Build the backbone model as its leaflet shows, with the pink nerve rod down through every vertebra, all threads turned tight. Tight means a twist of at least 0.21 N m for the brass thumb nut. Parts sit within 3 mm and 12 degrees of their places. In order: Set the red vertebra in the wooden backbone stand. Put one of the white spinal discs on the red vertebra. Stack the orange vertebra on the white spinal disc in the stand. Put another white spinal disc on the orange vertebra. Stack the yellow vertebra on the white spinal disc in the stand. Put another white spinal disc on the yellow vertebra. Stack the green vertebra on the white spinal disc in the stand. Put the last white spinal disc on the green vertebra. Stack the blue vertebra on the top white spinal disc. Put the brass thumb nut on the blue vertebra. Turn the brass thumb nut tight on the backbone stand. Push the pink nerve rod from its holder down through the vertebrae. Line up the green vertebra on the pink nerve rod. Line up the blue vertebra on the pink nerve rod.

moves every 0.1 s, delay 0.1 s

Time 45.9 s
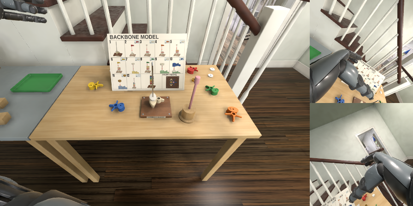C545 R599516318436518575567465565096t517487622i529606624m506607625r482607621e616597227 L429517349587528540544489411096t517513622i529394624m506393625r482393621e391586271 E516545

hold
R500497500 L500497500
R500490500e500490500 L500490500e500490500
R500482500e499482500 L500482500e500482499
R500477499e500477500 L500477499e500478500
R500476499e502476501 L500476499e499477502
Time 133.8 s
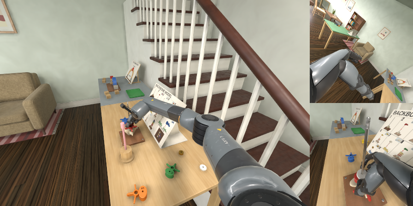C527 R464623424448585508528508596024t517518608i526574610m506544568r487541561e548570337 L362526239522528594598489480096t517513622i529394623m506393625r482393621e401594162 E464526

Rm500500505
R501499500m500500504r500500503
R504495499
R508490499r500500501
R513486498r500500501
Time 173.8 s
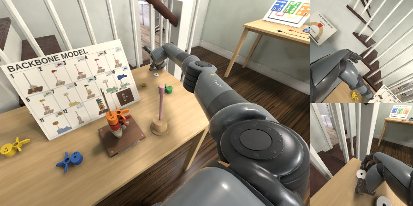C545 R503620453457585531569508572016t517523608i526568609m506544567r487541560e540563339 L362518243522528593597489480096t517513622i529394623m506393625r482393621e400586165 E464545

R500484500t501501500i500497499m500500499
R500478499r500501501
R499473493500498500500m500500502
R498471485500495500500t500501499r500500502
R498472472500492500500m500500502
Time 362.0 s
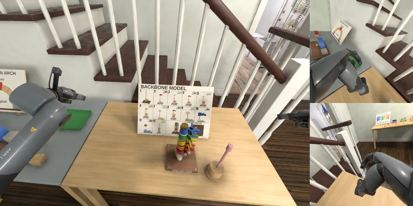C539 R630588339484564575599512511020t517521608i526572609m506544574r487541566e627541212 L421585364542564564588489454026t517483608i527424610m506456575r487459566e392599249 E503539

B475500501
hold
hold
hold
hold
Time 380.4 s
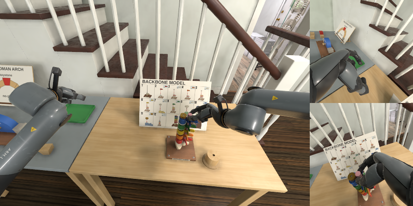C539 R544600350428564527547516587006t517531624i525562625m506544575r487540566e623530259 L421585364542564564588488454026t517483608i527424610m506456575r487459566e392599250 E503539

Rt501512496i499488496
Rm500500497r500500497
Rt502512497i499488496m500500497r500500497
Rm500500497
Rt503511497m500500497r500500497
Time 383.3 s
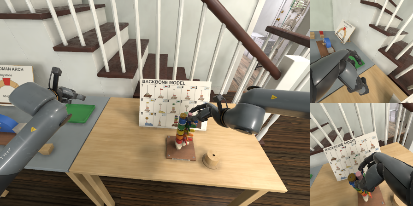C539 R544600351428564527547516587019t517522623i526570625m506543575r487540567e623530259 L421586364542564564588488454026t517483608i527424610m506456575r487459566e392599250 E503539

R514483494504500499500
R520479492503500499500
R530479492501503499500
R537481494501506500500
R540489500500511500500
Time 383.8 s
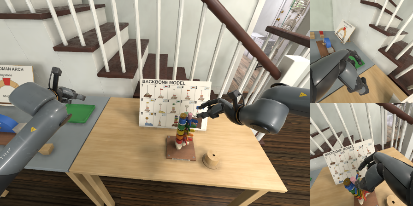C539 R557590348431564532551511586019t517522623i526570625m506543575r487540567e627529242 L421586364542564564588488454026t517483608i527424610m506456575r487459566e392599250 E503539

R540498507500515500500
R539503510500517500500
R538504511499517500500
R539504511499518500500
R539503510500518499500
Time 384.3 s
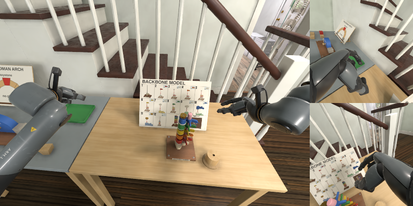C539 R579590352442564551573512567019t517522623i526570625m506543575r487540567e628530237 L421586364542564564588488454026t517483608i527424610m506456575r487459566e392599250 E503539

R535503509500516499500
R531503509500514500500
R523502507500511500500
R515501504500508499500
R507501501
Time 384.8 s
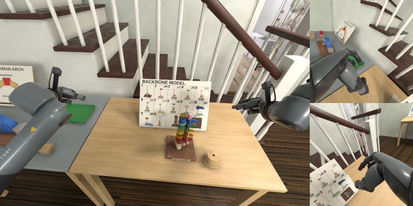C539 R596591357458564564588512546019t517522623i526570625m506543575r487540567e628530238 L421586364542564564588488454026t517483608i527424610m506456575r487459566e392599250 E503539

hold
R500500500
hold
R499499500t500499500i500501500
R495496499500496500500
R489491498500492500500
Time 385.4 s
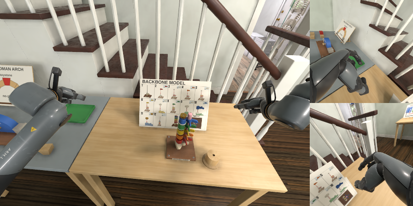C539 R596590357458564564588511546020t517521623i526571625m506543575r487540567e628530238 L421586364542564564588488454026t517483608i527424610m506456575r487459566e392599250 E503539

R483485497500487500500i500501500
R479481495500483500500
R476482495500482501500
R472485496501482501500
R468492495501482500500
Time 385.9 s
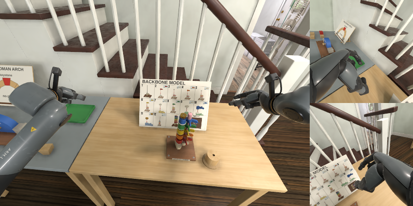C539 R583582354441564548570512570020t517521623i526572625m506543575r487540567e628530234 L421585364542564564588488454026t517483608i527424610m506456575r487459566e392599250 E503539

R463502494501481500500
R458513493500482501500
R457520492500484501500
R460521492500486501500
R466518493500489501500
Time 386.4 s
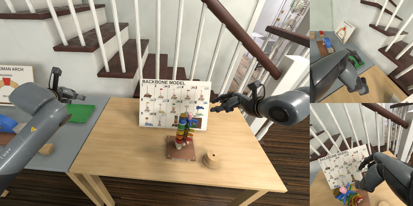C539 R561589350428564527544512589021t517521623i526572625m506543575r487540567e628531242 L421586364542564564588488454026t517483608i527424610m506456575r487459566e392599250 E503539

R476513495500492500500
R485507496500495500500
R493504498
R497502499500499500500
hold
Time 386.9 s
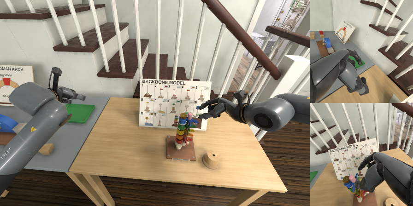C539 R553593348426564521536512592021t517521623i526572625m506543575r487540567e627532247 L421585364542564564588488454026t517483608i527424610m506456575r487459566e392599250 E503539

hold
hold
R494506501e497498509
R488512503e495497517
R486514504e495498518
R485514504
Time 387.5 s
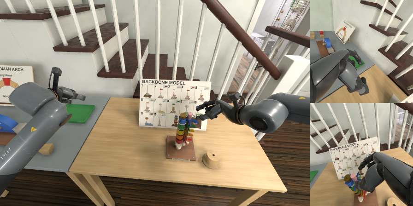C539 R550597349426564521536512592021t517521623i526572625m506543575r487540567e626531253 L421585364542564564588489454026t517483608i527424610m506456575r487459566e392599250 E503539

R486511503500500500500
R489506502
R494502501
R498500500
hold
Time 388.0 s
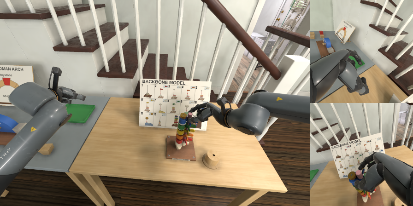C539 R544601350426564521537511592021t517521623i526572625m506543575r487540567e624532258 L421585364542564564588488454026t517483608i527424610m506456575r487459566e392599250 E503539

R500500500t500502500i500498500
Rt500505500i499496500
hold
Ri500496500
Rt500503500i500496500
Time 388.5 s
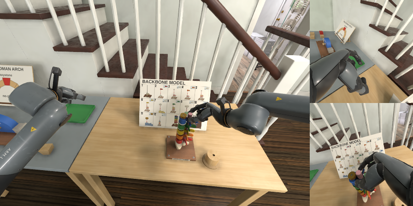C539 R544601350426564521537511592015t517525623i525568625m506543575r487540567e624532258 L421585364542564564588488454026t517483608i527424610m506456575r487459566e392599250 E503539

Rt500503500i500496500
Rt500503500i500496500
Rt500503500i500498500
Rt500503500i500501500
Rt500503500
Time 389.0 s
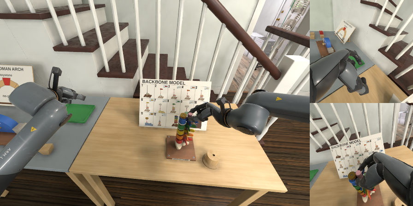C539 R544601350426564521537511592009t517529623i525565625m506543575r487540567e624532258 L421585364542564564588488454026t517483608i527424610m506456575r487459566e392599250 E503539

Rt500503500
Rt500503500
Rt500503500
Rt500503500
Rt500503500
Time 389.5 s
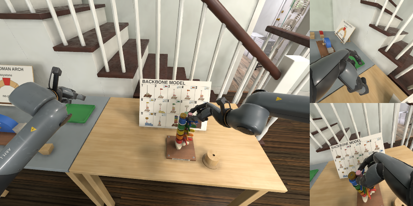C539 R544601350426564521537511592005t517533623i525566625m506543575r487540567e624532258 L421585364542564564588488454026t517483608i527424610m506456575r487459566e392599250 E503539

Rt500499500
Rt500505498i499493498m500500499r500500499
Rt501512496i499486496m500500497r500500497
Rt502517494i499482494
Rm500500497r500500497
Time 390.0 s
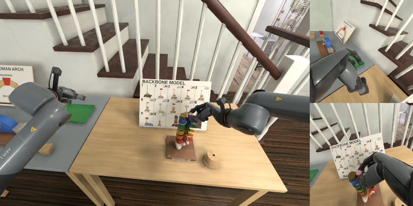C539 R544601350426564521537511592002t516535623i525563624m506544572r487540564e624532258 L421585364542564564588488454026t517483608i527424610m506456575r487459566e392599250 E503539

Rm500500497r500500497
Rm500500497r500500497
Rm500500497r500500497
Rt504515495m500500497r500500497
R500500501
R500500502m500500497r500501498
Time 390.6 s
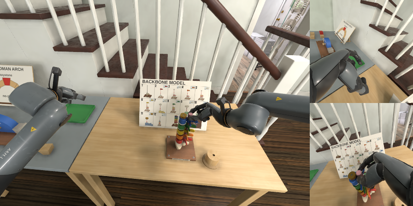C539 R544601351426564521537511592002t516535622i525563624m506544567r487540559e624532258 L421585364542564564588488454026t517483608i527424610m506456575r487459566e392599250 E503539

R500500502
R500500503
R500499504m500501498r500501499
hold
R500500504
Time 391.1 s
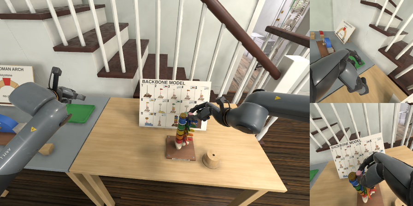C539 R544601351426564521537512592003t516534623i525562624m506544564r487542557e624532259 L421585364542564564588489454026t517483608i527424610m506456575r487459566e392599251 E503539

Ri499486495r500501499
hold
hold
R501500502
R501500500
hold
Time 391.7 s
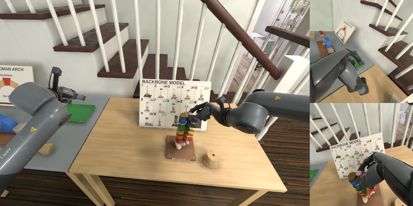C539 R544601351426564521537512592003t516534623i525562624m506545564r486543557e624532259 L421585364542564564588488454026t517483608i527424610m506456575r487459566e392599250 E503539

R500500500t503513496i499490496
Rt501504499i500496499
R500500500t500499500i500501500
Rt500498500i500501500
Rt500498500i500501500
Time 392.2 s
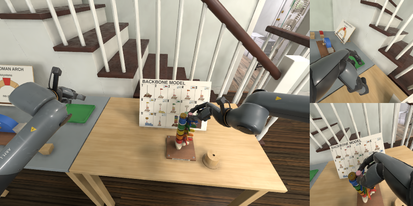C539 R544601351426564521537511592005t516532623i525564624m506545564r486543557e624532258 L421585364542564564588488454026t517483608i527424610m506456575r487459566e392599250 E503539

Rt500498500i500502500
Rt500492500i500506500m500500502r500499502
Rt501491500i501507500m500499505r500499505
Ri500504500m500498507r500499505
Rm500499507r500499505
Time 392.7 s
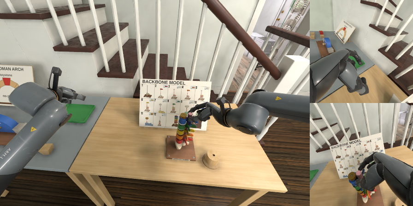C539 R544601351426564521537511592017t516524623i526571624m506543568r487542561e624532258 L421585364542564564588488454026t517483608i527424610m506456575r487459566e392599250 E503539

R501500500500499500500m500500506r500499505
R506500499t500499501m500501504r500499505
R513500497500498500500
R517500496500497500500i500501500
R519502497
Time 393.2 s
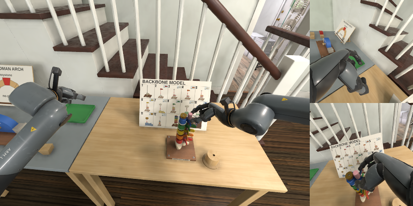C539 R549601350426565518533512593019t516522624i526570624m506544574r487540567e625532255 L421585364542564564588488454026t517483608i527424610m506456575r487459566e392599250 E503539

R515509498501499500500
R509517498501498500500
R504521500
R501522500
R498519500e495499512
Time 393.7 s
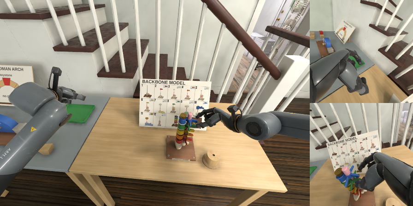C539 R553610349425564517531511594019t516522624i526571624m506544574r487540567e627537254 L421585364542564564588488454026t517483608i527424610m506456575r487459566e392599250 E503539

R498515500e493495514
R497511500e493493513
R498509500e494493511
R500505500e496493506
hold
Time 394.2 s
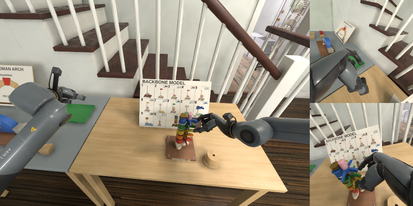C539 R552616349425564517531511594019t516522624i526571624m506544574r487540567e624534261 L421586364542564564588488454026t517483608i527424610m506456575r487459566e392599250 E503539

R500501500
hold
R500500500
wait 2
Rt501506500i500497501
hold
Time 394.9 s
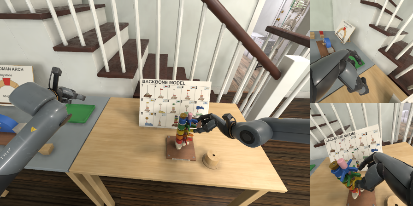C539 R552616349425564517531511594018t516523624i526571625m506544574r487540567e623533261 L421585364542564564588488454026t517483608i527424610m506456575r487459566e392599250 E503539

Rt500506499i499496500
Rt500505500i499493500
Rt500505500
Rt500503500i499494500
Rt500504500i499493500
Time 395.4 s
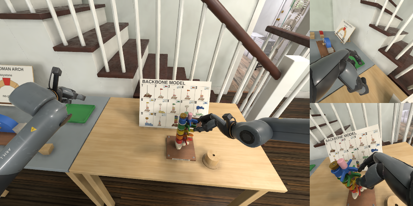C539 R552616349425564517531511594006t517531624i525563625m506544574r487540567e623533261 L421585364542564564588488454026t517483608i527424610m506456575r487459566e392599250 E503539

Rt500505500i500494500
Ri499494500
Rt500505500i499493500
Rt500505500i500498499
Rt500505500
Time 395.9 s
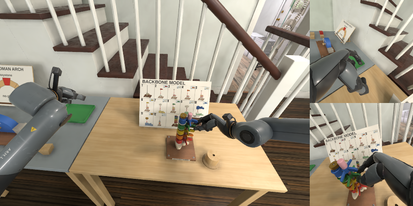C539 R552616349425564517531511594000t517536624i524556626m506544574r487540567e623533261 L421586364542564564588488454026t517483608i527424610m506456575r487459566e392599250 E503539

R496501500500499500500t500506498i499490497e504510499
R494502501499498501500t502515494i498478492m500500498r500500498e509525493 Le501501501
R499501502500497501500t503524488i497469485m500500497r500500497e513534486
R504499502501497500500t505527487i497468482
R504499503500496499500t505528487i497469483m500500497r500500497
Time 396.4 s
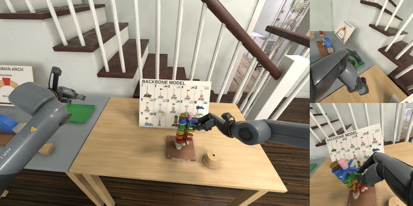C539 R551616350424564514527512595000t516537623i524553626m506544572r487540564e627546256 L421585364542564564588488454026t517483608i527424610m506456575r487459566e392599250 E503539

R504499504500495499500t505529487m500500497r500500497
R504499504501495500500i498471484m500500497
R504500504501496501500t506529487m500500497r500500497
hold
Rm500500497r500500497
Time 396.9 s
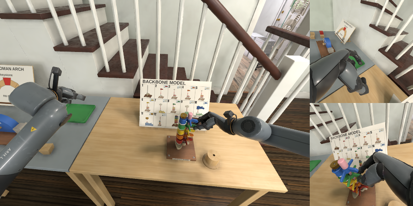C539 R551616351423564508520512597000t516536624i524552625m506544568r487540560e629554254 L421585364542564564588488454026t517483608i527424610m506456575r487459566e392599250 E503539

hold
hold
R504499504501498499500m500501498r500501499
R504499505501496499500
R504500506500496500500
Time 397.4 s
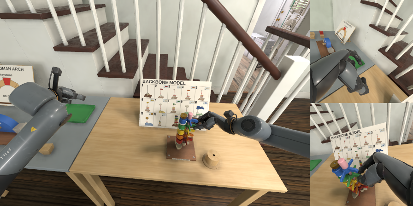C539 R552616351424565505517512598000t516536624i524552625m506545564r487541558e629556254 L422585364542564564588488454026t517483608i527424610m506456575r487459566e393599251 E503539

R504500506500496500500i498472485m500500499r500501499
R504499505501497500500
hold
hold
hold
R504499502501503500500
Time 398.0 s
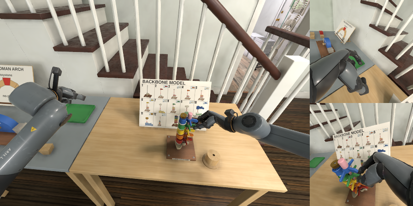C539 R551616352423564502512512599000t516535624i524552625m506545564r487542557e629559254 L422585364542564564588488454026t517483608i527424610m506456575r487459566e393599251 E503539

R504499501501505500500
R504499500500505500500
R504499499500505500500t504524491i498479490r500501500
Rt501508498i499493497r500501500
Rt500499500i500501500r500499500
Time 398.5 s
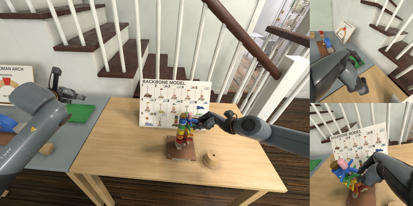C539 R552616351424564508520512597000t516536624i524552625m506545564r486543557e629554253 L422586364542564564588488454026t517483608i527424610m506456575r487459566e393599250 E503539

Rt500498500r500499500
Rt500498500i500501500
Rt500499500i500502500
Rt501496499i501507499m500500502r500500502
Rt501491499i501512500m500499506r500499505
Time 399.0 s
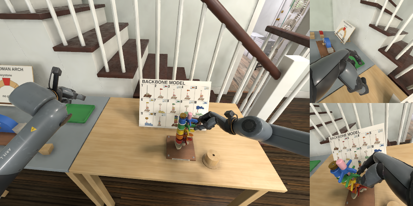C539 R552616351424564508520512597002t516531624i524554625m506545564r487542557e629554253 L421585364542564564588488454026t517483608i527424610m506456575r487459566e392599250 E503539

R499500500t501486499i502516500m500500506r500499505
R499500500t500491499m500500506r500499506
Rt500497500m500500506r500499505
hold
Rr500500503
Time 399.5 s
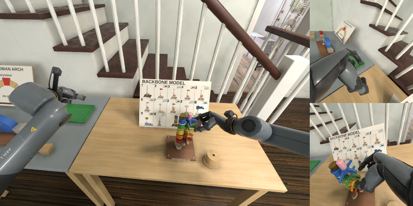C539 R552616351424564508520512597021t517520623i526571625m506544573r487540565e629554253 L421585364542564564588488454026t517483608i527424610m506456575r487459566e392599250 E503539

Rt500501500
Rm500500501
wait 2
R500496498500504500500
R499491495500508500500e497471504
R498489493500508500500e495468505
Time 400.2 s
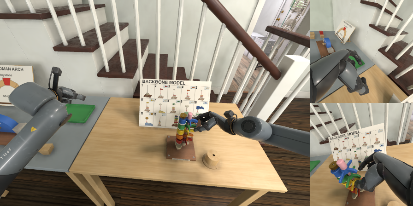C539 R552615350424564512525512596019t517522623i526571625m506544575r487540567e628548254 L421585364542564564588489454026t517483608i527424610m506456575r487459566e392599250 E503539

R499490494499508500500e496474502
R499490496499508500500e497485500
R500490498499507500500
R499489499499507500500
R498491500500506500500
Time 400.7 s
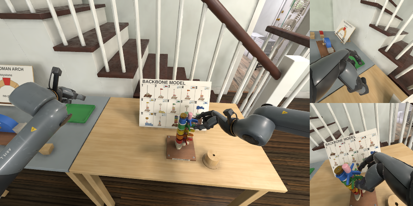C539 R552609349427564523539512591019t517522623i526571625m506544575r487540567e628540253 L421585364542564564588488454026t517483608i527424610m506456575r487459566e392599250 E503539

R499495500
hold
hold
Rt500504500i500494500
Rt500505500
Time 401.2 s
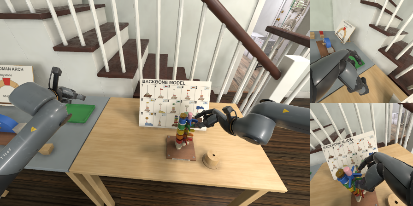C539 R552607349428564526543511590019t517522623i526570625m506544575r487540567e628540252 L421585364542564564588488454026t517483608i527424610m506456575r487459566e392599250 E503539

Ri500494500
Rt500504500i500494500
Rt500504500i500494500
Ri500494500
Rt500504500i500493499
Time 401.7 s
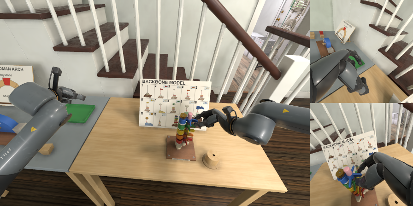C539 R552607349428564526543511590007t517529624i525560625m506544575r487540567e628540252 L421585364542564564588488454026t517483608i527424610m506456575r487459566e392599250 E503539

Rt500504500i500494500
Rt500504500i500494500
Rt500504500i500500499
Rt500504500i500501499
Rt500505500i500501499
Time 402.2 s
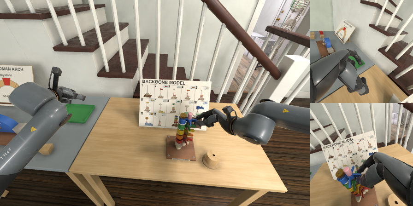C539 R552607349428564526543511590000t517534624i524557625m506544575r487540567e628540252 L421585364542564564588488454026t517483608i527424610m506456575r487459566e392599250 E503539

Rt500505500
Rt500505500
Rt500505500
Rt500507497i499491497m500500499r500500499
Rt502517493i499481492m500500497r500500497
Rt504526487i498472486
